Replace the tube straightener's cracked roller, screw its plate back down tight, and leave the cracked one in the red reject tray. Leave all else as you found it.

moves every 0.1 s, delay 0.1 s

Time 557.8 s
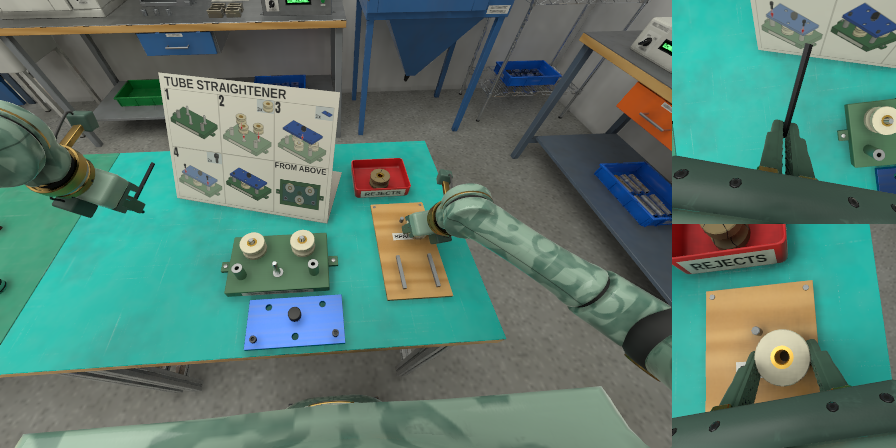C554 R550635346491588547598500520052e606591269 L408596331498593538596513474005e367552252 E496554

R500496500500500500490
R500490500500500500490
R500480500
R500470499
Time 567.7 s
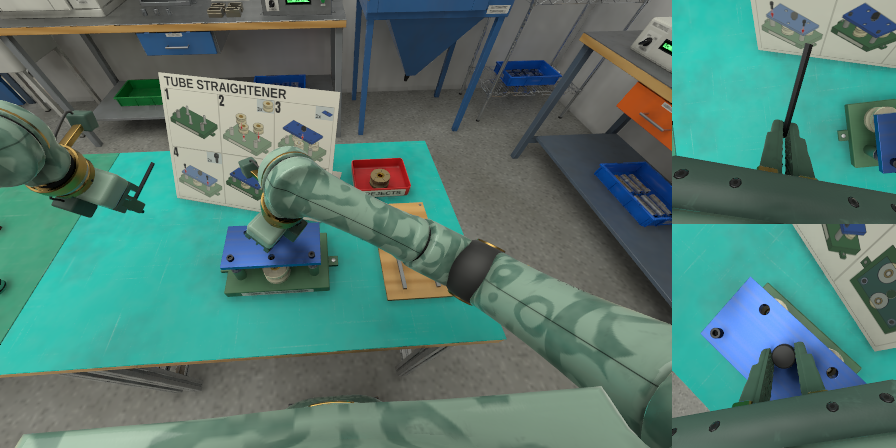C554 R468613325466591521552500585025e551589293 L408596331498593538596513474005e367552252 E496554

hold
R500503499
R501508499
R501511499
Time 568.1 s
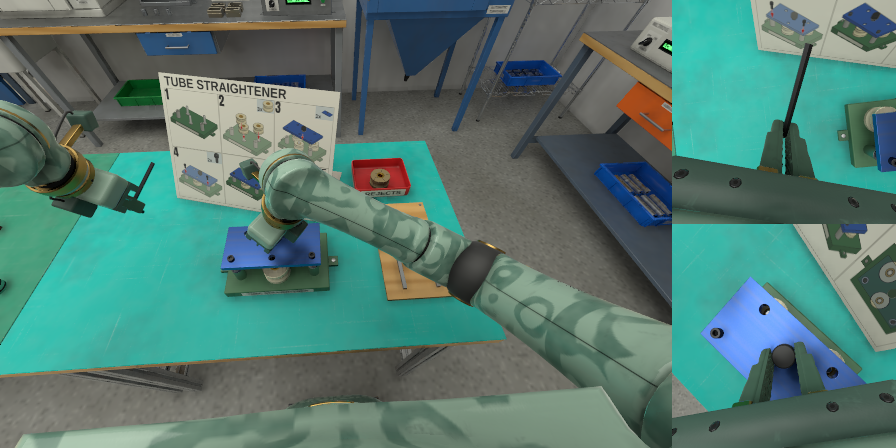C554 R468615325466591521552500585025e552590293 L408596331498593538596513474005e367552252 E496554

R501511499
R501508499
R501505499
hold
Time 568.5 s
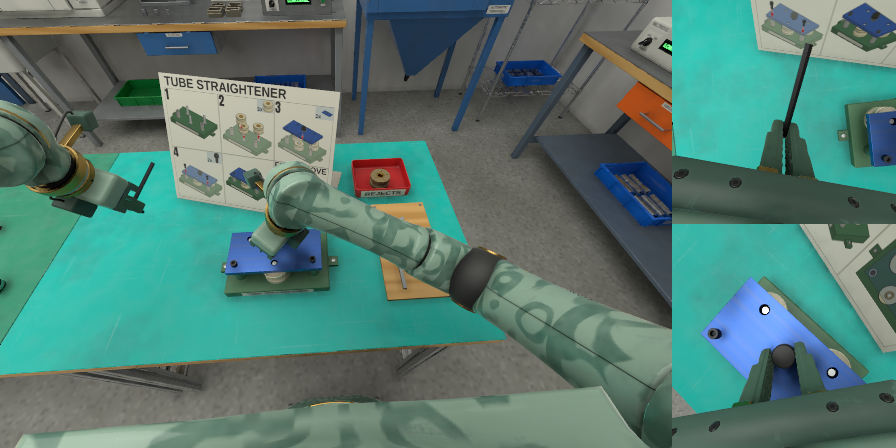C554 R468619325465591521552500585025e552591291 L408596331498593538596513474005e367552252 E496554

hold
R500501500500500500520
hold
hold
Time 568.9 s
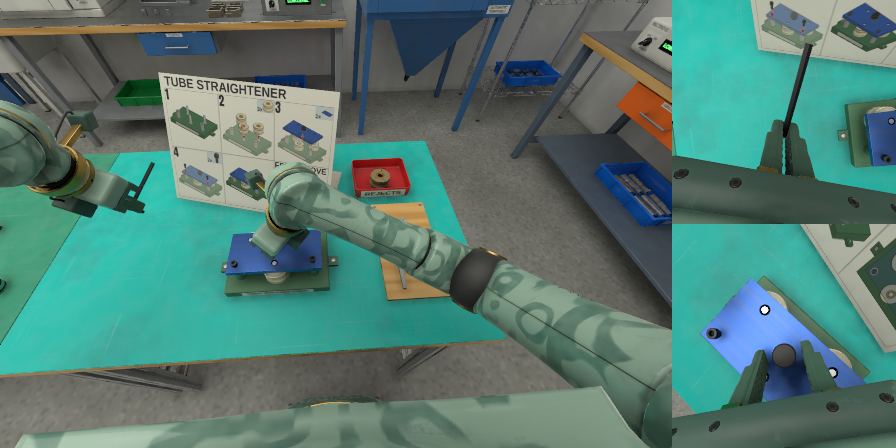C554 R468620325465591521552500585045e552592291 L408596331498593538596513474005e367552252 E496554

hold
R500499499
R500493499
R501486500
R504478501500501500500
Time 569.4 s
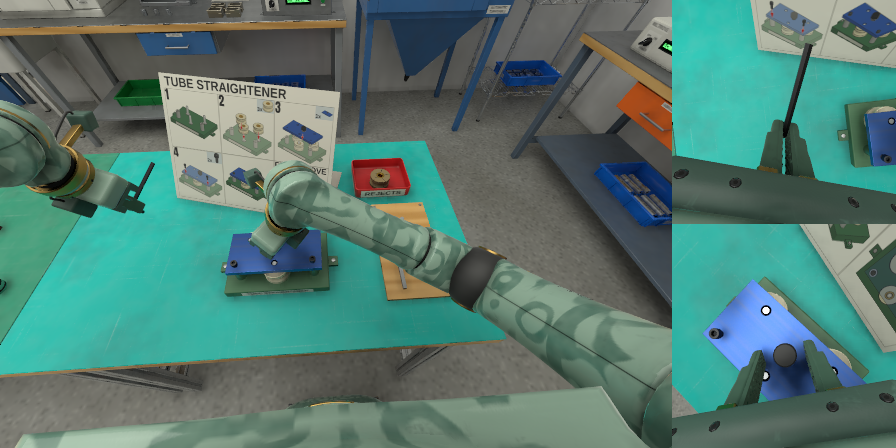C554 R468617325465591521552500585045e552590292 L408596331498593538596513474005e367552252 E496554

R509473502
R521478505500502500500e514494507
R534487509500502500500e526499503
R545495512500503500500e536501500
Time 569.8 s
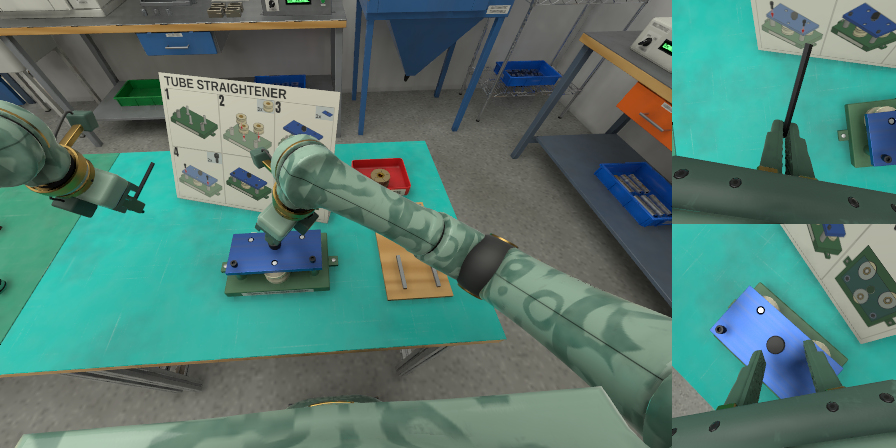C554 R477608327465591522554500584045e559588295 L408596331498593538596513474005e367552252 E496554

R550499513500504500500e541501497 L503499499499500500500
R552501514499504499500e542501494 L509500496498501500500
R552502514499503499500e541500491 L517502493496501500500
R552502514500503500500e541498489 L527503489493502500500
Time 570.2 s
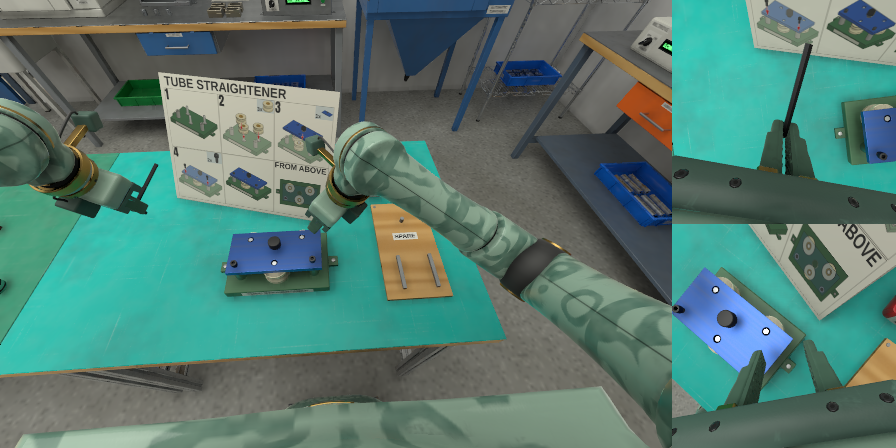C554 R498608333467591524559500581045e576588293 L412597330498594535595512473005e368552254 E496554

R552502513500504500500e539497488 L535504486491503500500
R552501513500504499500e537496487 L539504484490503500500
R551501513500504499500e534495486 L540504484490503500500
R549501513500504500500 L540504484490503500500
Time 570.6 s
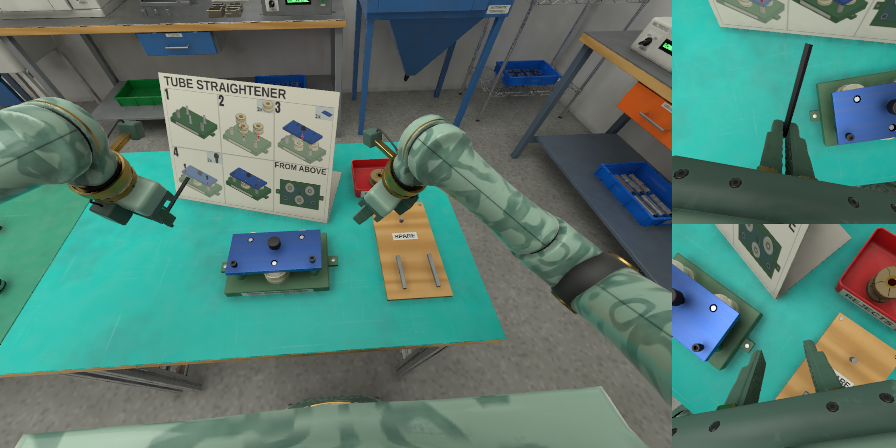C554 R521608339468591526563500577045e593587286 L427599323499598521594508467005e373555265 E496554

R546502512499503500500 L540504484489503500500
R535501509499502500500 L540504484489504500500
R523500506500502499500 L537505485490503500500
R511500503 L529508487492502499500
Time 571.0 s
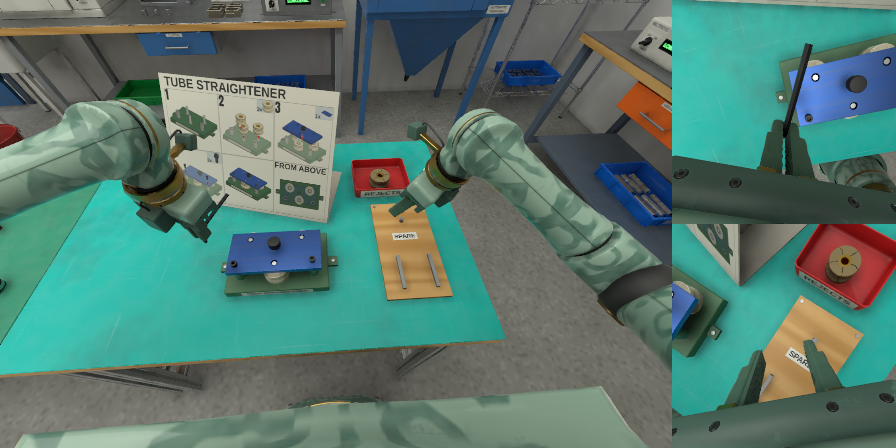C554 R536609343469591527566500575045e602584282 L444601316499600505592503462005e382555278 E496554

L521509491495502499500
L512509494497501500500
L505507498499500500500
L501504499
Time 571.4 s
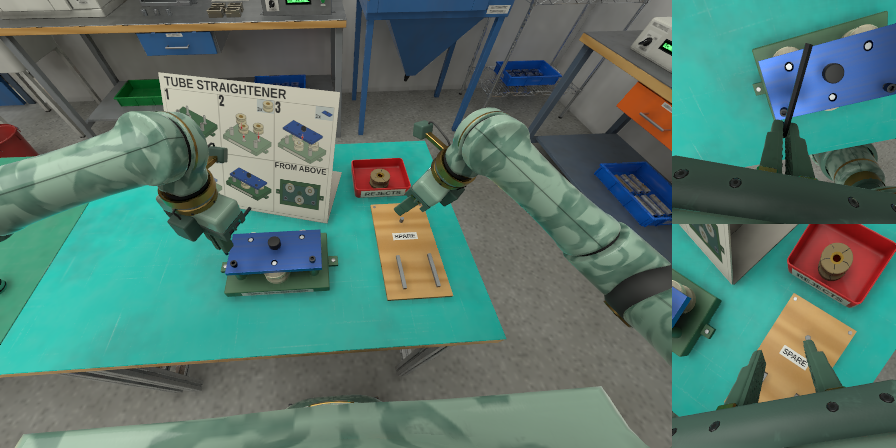C554 R537609343470591527566500575045e603584282 L450605314499600500592500460005e386557281 E496554

hold
hold
hold
L500505500
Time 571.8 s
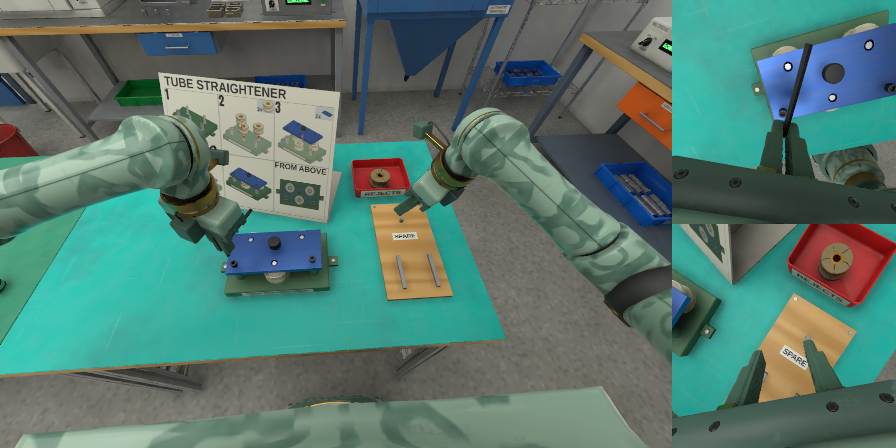C554 R537609343470591527566500575045e603584282 L450605314500600500592500460005e386557281 E496554

L500510500
L499512500
L499511500e501511496
L500509499
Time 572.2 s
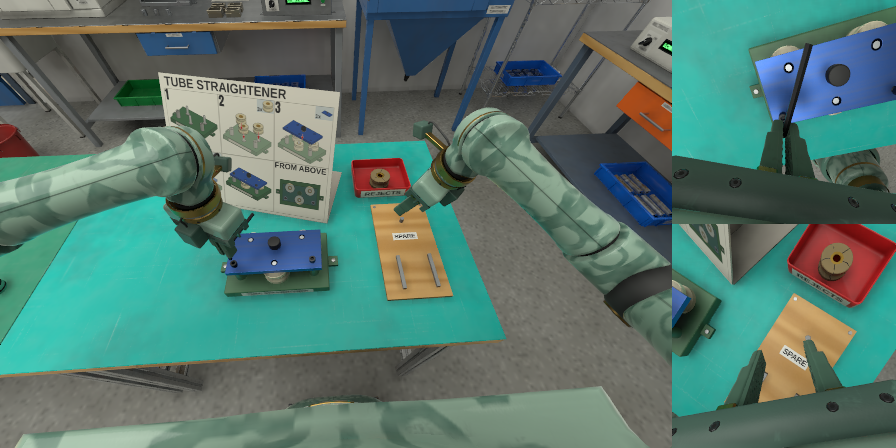C554 R537609343470591527566500575045e603584282 L450610314500600500592500460005e387561280 E496554

L500507499
L500506500
L500505500
L500504499
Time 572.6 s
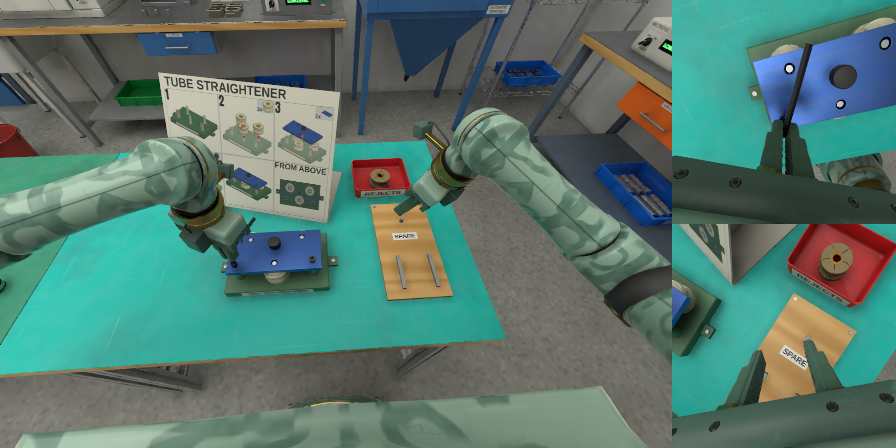C554 R537609343470591527566500575045e603584282 L450613314500600500592500461005e387563279 E496554

L500504499
L500503499
hold
hold
L500500499500500500540
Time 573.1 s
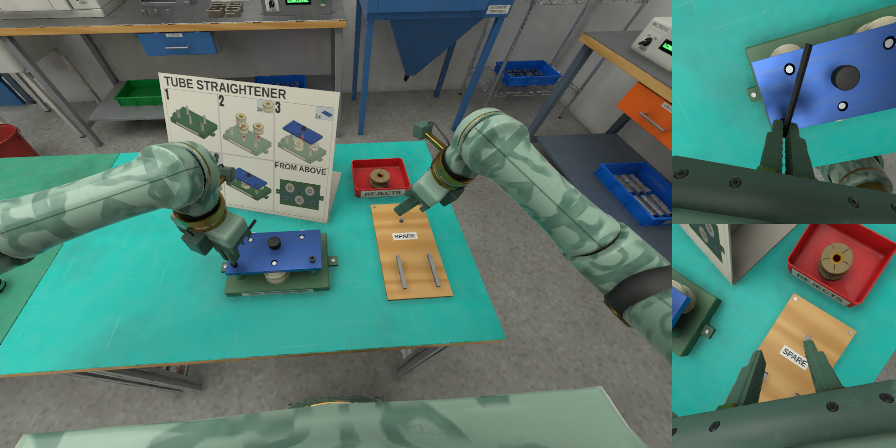C554 R537609343470591527566500575045e603584282 L450614314500600500592500460005e387564279 E496554

L500500499500500500540
L500500500500500500540
L500500500500500500524
hold
